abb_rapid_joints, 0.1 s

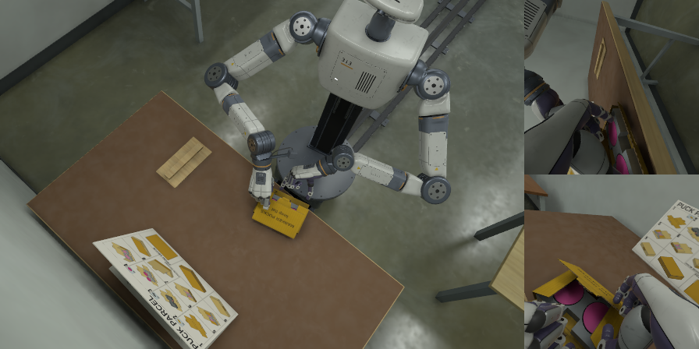R joints 48 39 -57 109 44 -64 47, 557 -79 77, -2 26 -97, 96 28 5, 20, tips 17 22 106, 17 72 108, 6 43 75, -10 40 66, -21 39 60. L joints 48 33 -75 121 19 -56 -7, 487 -15 57, 65 4 -76, -11 99 -5, 62, tips 19 9 122, 20 -92 127, 6 -44 74, -10 -40 66, -22 -39 60. Torso joints 717. Base. Camera 1004 29 1360, -37 -12 -92, -46 88 7
T_ROB_R: MoveAbsJ [48.3,39.2,-56.6,109.3,44.2,-64.3,47.4], vmax, fine, tool0;
T_ROB_R: g_MoveTo 20.3;
T_ROB_R: Set_thumb [16.9,22.3,106.5];
T_ROB_R: Set_index [17.0,71.9,107.9];
T_ROB_R: Set_middle [6.2,43.3,74.7];
T_ROB_R: Set_ring [-10.1,39.9,66.4];
T_ROB_R: Set_little [-21.1,39.3,59.9];
T_ROB_L: MoveAbsJ [48.0,33.0,-75.4,121.2,18.5,-55.9,-6.9], vmax, fine, tool0;
T_ROB_L: g_MoveTo 61.8;
T_ROB_L: Set_thumb [18.8,8.9,122.3];
T_ROB_L: Set_index [19.7,-92.0,127.5];
T_ROB_L: Set_middle [6.2,-43.6,74.4];
T_ROB_L: Set_ring [-9.7,-40.2,66.1];
T_ROB_L: Set_little [-21.6,-39.0,59.8];
Set_torso [716.6];
Set_base [0.0,0.0,0.0];

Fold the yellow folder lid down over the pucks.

T_ROB_R: MoveAbsJ [46.7,40.2,-56.5,109.9,45.4,-62.5,46.8], vmax, fine, tool0;
T_ROB_R: g_MoveTo 23.7;
T_ROB_R: Set_thumb [15.9,19.3,106.5];
T_ROB_R: Set_index [16.0,74.9,107.9];
T_ROB_R: Set_middle [6.2,43.5,74.8];
T_ROB_R: Set_ring [-10.1,39.9,66.5];
T_ROB_R: Set_little [-21.6,39.3,60.0];
T_ROB_L: MoveAbsJ [44.7,33.3,-71.7,124.1,17.1,-60.8,0.7], vmax, fine, tool0;
T_ROB_L: g_MoveTo 70.1;
T_ROB_L: Set_thumb [15.8,11.9,123.3];
T_ROB_L: Set_index [15.7,-105.0,124.5];
T_ROB_L: Set_middle [6.2,-43.7,74.4];
T_ROB_L: Set_ring [-9.8,-40.4,66.6];
T_ROB_L: Set_little [-21.5,-39.0,59.8];
